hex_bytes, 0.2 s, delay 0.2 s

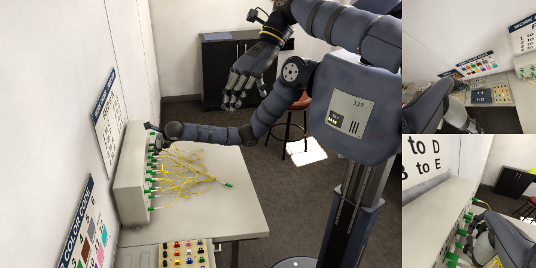R -238 761 1080, -43 90 -4, -8 0 100, 0, tips 17 38 104, 20 53 107, 6 44 63, -10 42 57, -22 41 52. L 94 314 659, 0 100 0, 84 0 54, 96, tips 15 12 123, 21 -106 124, 4 -106 125, -13 -107 122, -28 -104 102. Base. Camera 1787, -2 53 85, 100 5 0

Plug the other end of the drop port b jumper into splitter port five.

7948257D0800800800FFF7F47EF811800812810800800800800800800800800800800800800800800800000800800800800800800800800800800800800800800800804800807
